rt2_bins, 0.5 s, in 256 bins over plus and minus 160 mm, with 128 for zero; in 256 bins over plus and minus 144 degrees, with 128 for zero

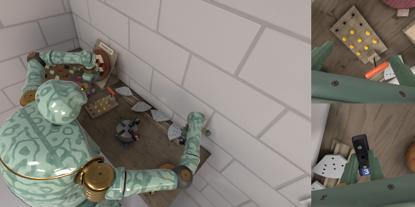R 597 -318 103, 0 0 -100, -78 -62 0, 20. L 411 321 193, -1 1 -100, 86 51 0, 110. Base. Camera 39 -471 992, 53 40 -75, 69 -72 10

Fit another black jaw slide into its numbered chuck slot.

0 85 219 154 128 128 119 255 128 128 128 128 128 128 0 128 128 128
